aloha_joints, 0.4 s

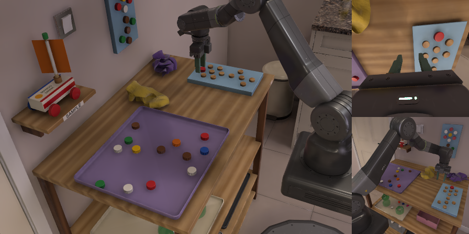R joints 22 55 57 0 68 -22, 633 -297 943, 0 0 -100, 1 -100 0, 44. Torso joints 482. Base. Camera 61 966 1750, 39 -69 -61, -89 -45 -6
[0.377, 0.963, 0.990, -0.001, 1.187, -0.387, 0.40, 0.482, 0.000, 0.000, 0.000]

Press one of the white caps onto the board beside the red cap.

[0.243, 0.821, 1.276, -0.001, 1.045, -0.261, 0.40, 0.482, 0.000, 0.000, 0.000]
